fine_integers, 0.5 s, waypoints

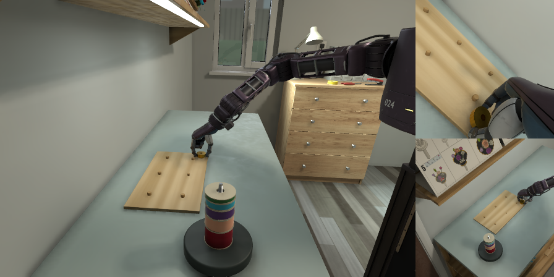R 583 -243 22, 0 0 -100, 100 -5 0, 17, tips 13 18 105, 13 59 106, 5 36 62, -8 34 55, -18 32 49. Base. Camera 592 550 397, -4 -93 -37, -100 3 2
58300,-24277,2200,-22784,-21607,-54,1733,1304,1774,10465,1271,5907,10605,534,3626,6211,-806,3385,5500,-1769,3237,4946,0,0,0

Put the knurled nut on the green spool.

58260,-24199,2880,-22781,-21603,-41,87,1400,3390,10073,1476,4220,10059,534,3626,5911,-806,3387,5163,-1669,3237,4746,-17,18,0
